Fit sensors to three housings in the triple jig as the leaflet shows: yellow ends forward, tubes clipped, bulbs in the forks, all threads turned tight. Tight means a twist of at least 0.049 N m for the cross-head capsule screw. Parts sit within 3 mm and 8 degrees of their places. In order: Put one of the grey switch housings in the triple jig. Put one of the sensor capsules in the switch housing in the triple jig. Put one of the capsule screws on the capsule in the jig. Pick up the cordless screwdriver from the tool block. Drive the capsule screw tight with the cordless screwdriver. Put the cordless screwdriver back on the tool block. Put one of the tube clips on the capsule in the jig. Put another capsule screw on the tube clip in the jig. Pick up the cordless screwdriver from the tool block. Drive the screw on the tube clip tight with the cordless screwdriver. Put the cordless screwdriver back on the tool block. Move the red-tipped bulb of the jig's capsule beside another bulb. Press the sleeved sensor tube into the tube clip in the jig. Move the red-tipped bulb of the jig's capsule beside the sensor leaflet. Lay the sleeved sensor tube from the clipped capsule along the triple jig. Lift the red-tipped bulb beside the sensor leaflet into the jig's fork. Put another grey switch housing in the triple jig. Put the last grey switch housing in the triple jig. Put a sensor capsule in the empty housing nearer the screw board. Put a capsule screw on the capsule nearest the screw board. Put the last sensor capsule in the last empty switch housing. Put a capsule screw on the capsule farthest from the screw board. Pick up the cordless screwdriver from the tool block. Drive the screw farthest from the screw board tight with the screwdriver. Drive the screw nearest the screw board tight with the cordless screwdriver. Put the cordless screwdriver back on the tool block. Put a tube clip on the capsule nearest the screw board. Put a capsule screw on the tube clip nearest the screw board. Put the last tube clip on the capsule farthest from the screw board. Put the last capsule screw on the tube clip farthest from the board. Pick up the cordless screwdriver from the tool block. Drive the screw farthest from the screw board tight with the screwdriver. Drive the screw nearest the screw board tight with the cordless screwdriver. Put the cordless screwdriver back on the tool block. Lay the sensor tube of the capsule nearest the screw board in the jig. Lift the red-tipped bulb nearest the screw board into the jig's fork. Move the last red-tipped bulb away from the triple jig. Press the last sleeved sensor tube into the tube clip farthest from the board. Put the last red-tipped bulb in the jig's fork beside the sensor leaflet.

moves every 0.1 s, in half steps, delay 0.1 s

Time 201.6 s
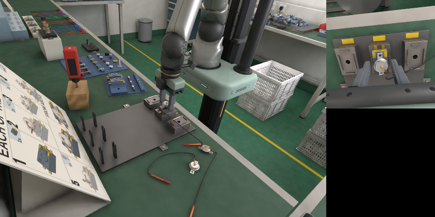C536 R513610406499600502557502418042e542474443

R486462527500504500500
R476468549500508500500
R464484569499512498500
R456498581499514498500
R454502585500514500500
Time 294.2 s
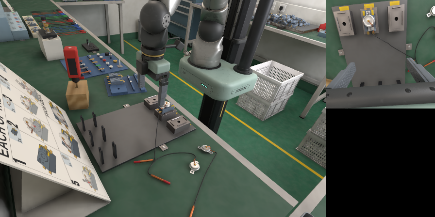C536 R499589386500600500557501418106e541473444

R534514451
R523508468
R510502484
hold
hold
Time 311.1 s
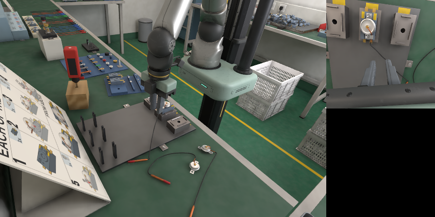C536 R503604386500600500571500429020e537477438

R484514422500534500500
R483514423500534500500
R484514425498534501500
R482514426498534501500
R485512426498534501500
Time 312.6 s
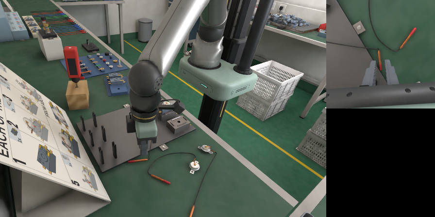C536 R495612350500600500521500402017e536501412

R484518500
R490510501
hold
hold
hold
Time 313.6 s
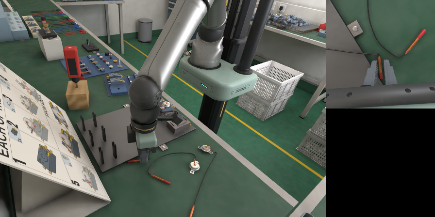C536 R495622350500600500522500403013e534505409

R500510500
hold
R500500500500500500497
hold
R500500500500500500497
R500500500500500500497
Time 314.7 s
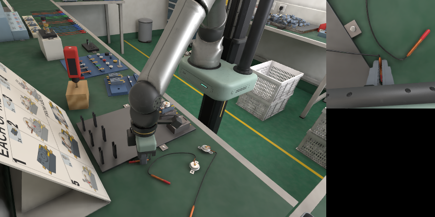C536 R495624350500600500522500403005e534507408

hold
hold
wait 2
R500480497
R501458494
R499442493
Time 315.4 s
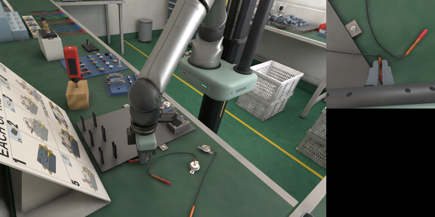C536 R495621350500600500522500403005e534506409

R498436494
R494432499500498500500
R485436504500494500500
R459464513500488500500
R433492520500482500500
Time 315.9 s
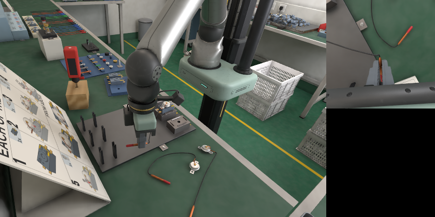C536 R493604350500600499526500403005e536498414

R424508527502478499500
R426508536500476500500
R429506543500478500500
R433504548500482500500
R445504549500498500500
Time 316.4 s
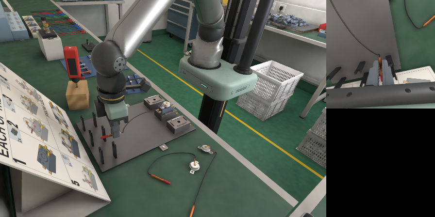C536 R473605359500600500545500411005e524500418

R456502547500512500500
R468502537501516502500
R479502525501514502500
R492500512500508500500
hold
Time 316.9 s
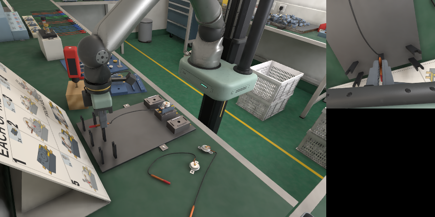C536 R463606369500600500537500407005e518499422

hold
R500500500
R500500500500500500509
R499500498500496500500
R499500498500490500500
R499502498500486500500
R500502497500486500500
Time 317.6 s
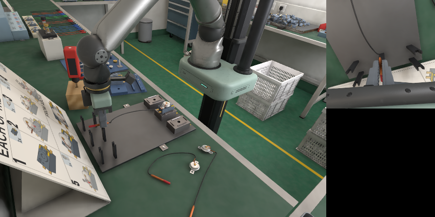C536 R463606369500600500539500408006e518499423

R500500497500486500500
R500500497500486500500
R499500496500486500500
R497500497500486500500
R495500497500488500500
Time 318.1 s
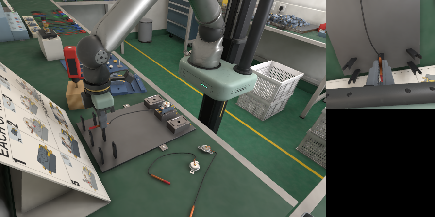C536 R463606368500600500551500414006e517499423

R492502494500490500500
R487502490
R485500489
R488500492
R495498497498500501500
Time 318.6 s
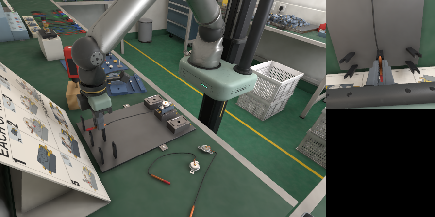C536 R461606367501600501557500418006e514502422

hold
hold
hold
R499498498498492501504
R500498497498486501500
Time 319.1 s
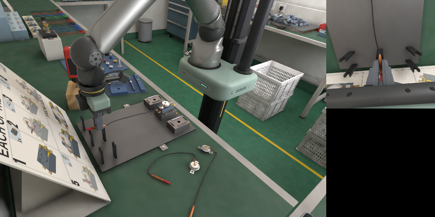C536 R460606366500600500557500418006e514502422

R503496497501482502500
R505496496501480502500
R505496496500478500500e504498499
R503498497500478500500
R503498495498480501500
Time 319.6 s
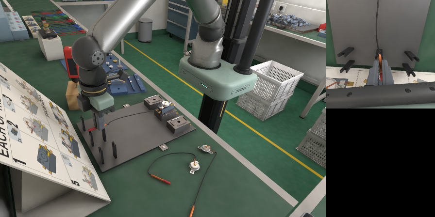C536 R461606366500600500571500429005e515501423

R502500496498480501500
R503500497500478500500
R503500497500478500500
R503500497500480500500
R503500497500480500500
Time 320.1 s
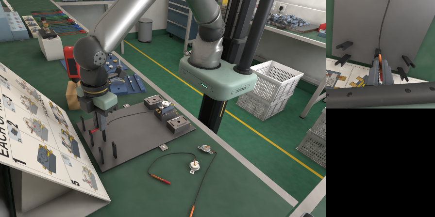C536 R462605365500600500583500445005e514501423

R500500497500480500500
R500500497500478500500
R503500497500478500500
R503500497500480500500
R503500497500480500500
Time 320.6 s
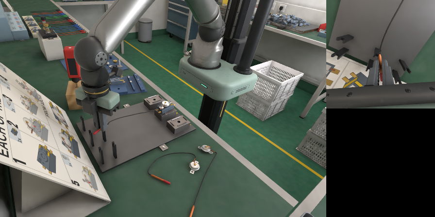C536 R463605364500600500593500462005e513501424

R503500497500478500500
R504500499500478500500
R504500499500480500500
R504500499500480500500
R504500499500478500500
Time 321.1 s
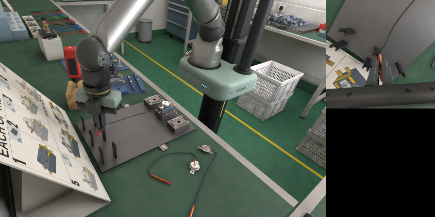C536 R464605364500600500598500481005e512501425

R504500499498478501500
R504500499498480501500
R503500500500482500500
R501500502500486500500
R502500499500492500500
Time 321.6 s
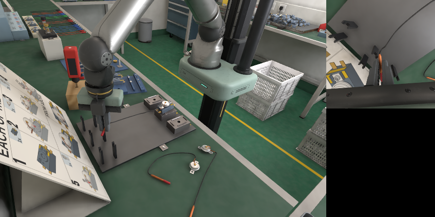C536 R466605364500600500600500501005e511500426

hold
hold
hold
R498500501500506500500
R496500501500514500500
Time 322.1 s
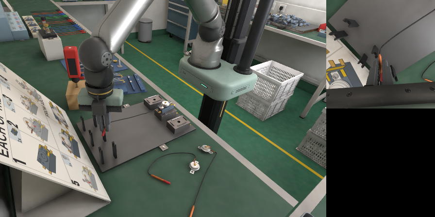C536 R466605364500600500600500504005e511500426

R496500501500518500500
R496500501501520502500
R496500501501520502500
R496500501500520500500
R496502501500520500500
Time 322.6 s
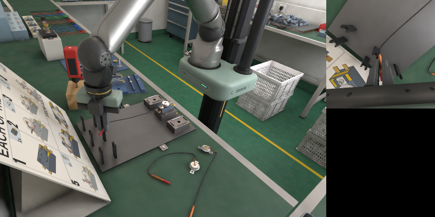C536 R465605364500600500599500487005e512500425

R496502501500520500500
R497500500500520500500
R496498501498520501500
R496500501498520501500
R497500503500520500500
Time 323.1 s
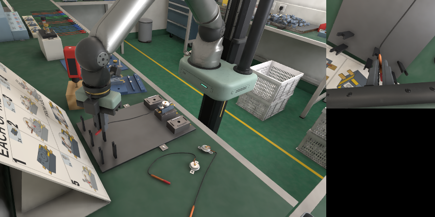C536 R464605364500600500595500468005e513501425

R497500503500520500500
R496500501500520500500
R496500501500520500500
R497500503500520500500
R497500503500520500500
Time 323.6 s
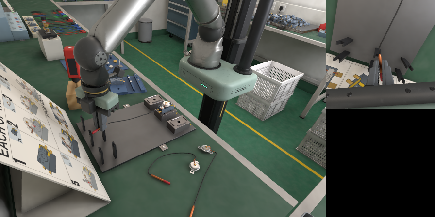C536 R463605365500600500587500450005e514501424

R495500504500520500500
R495500504500520500500
R497500503500520500500
R497500503500520500500
R497500503500518500500
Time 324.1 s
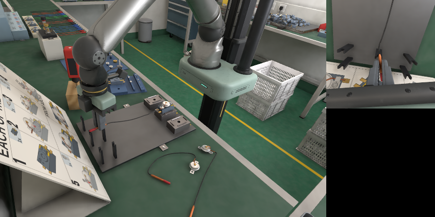C536 R462605365500600500575500434005e514501423

R497500503500516500500
R498500501500514500500
R498500501500508500500
hold
hold
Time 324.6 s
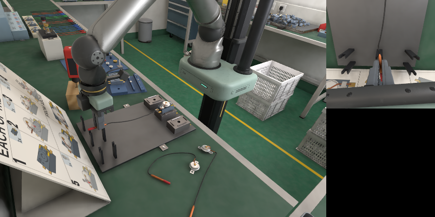C536 R461605366500600500566500425005e515501423

R498500501498508501500
R496500501498516501500
R496500501500518500500
R496500501500520500500
R497500503500522500500
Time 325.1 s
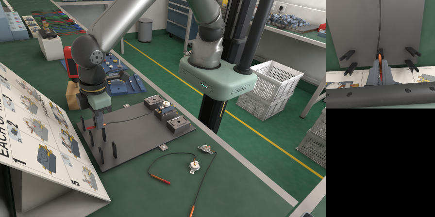C536 R460605366500600500558500419005e515501422

R495500504500522500500
R495500504500520500500
R497500503500520500500
R497500503500522500500
R497500503498522501500
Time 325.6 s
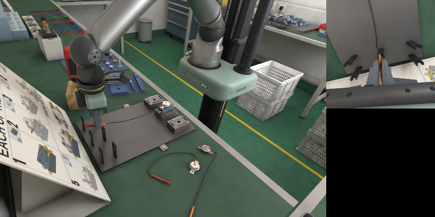C536 R460605367500600500540500408005e516501422

R498500504498520501500
R498500504500520500500
R498500504500522500500
R498500504500522500500
R500500503500522500500
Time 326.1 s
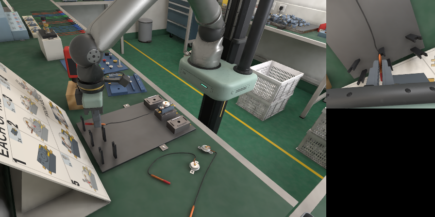C536 R459605369500600500521500402005e517501421

R498500504500520500500
R498500504500518500500
R500500503498516501500
hold
hold
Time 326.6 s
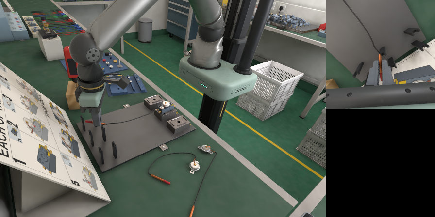C536 R459605370500600500504500400005e518501421

R499500498500494500500
R500500497500486500500
R500500497500482500500
R501500494500480500500
R501500494500480500500
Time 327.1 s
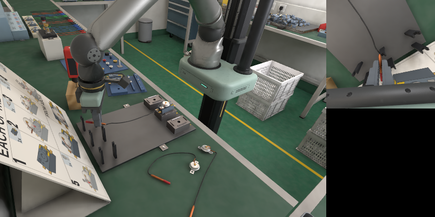C536 R459605369500600500511500401005e518501421

R500500497501480502500
R502500496500480500500
R502500496500480500500
R500500497500480500500
R502500496500480500500
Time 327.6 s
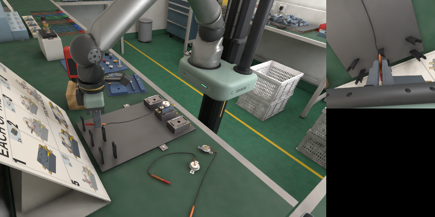C536 R460605368500600500530500405005e517501421

R502500496500480500500
R502500496498480501500
R502500496498480501500
R505500496500480500500
R503500497500482500500
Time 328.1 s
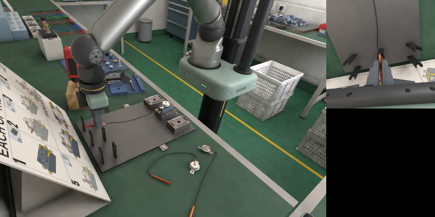C536 R460605367500600500548500412005e516501422

R502500499500486500500
R502500499500492500500
hold
hold
hold
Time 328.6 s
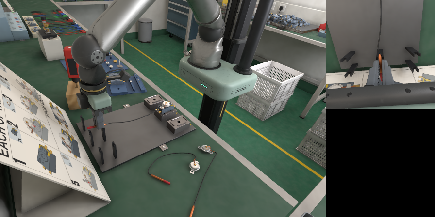C536 R461605367500600500558500418005e515501423

R499504508500494500500
R500506518500488500500
R494502524500484500500
R485500523500480500500
R483500527500476500500
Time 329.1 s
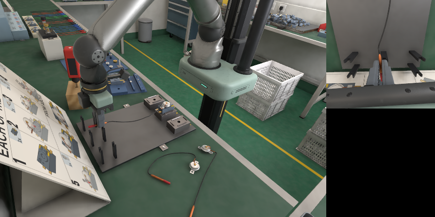C536 R460606370500600500564500423005e514499425

R486502527500476500500
R490516522500482500500e493502504
R493534516500488500500
R498550510500492500500
R501558504
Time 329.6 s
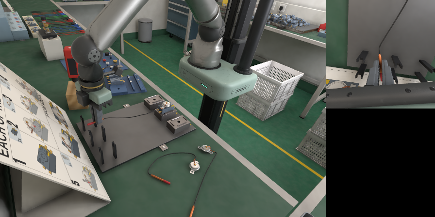C536 R457610376500600500577500436005e511500427

R504554502
R504538502
R503520500
hold
R500504500
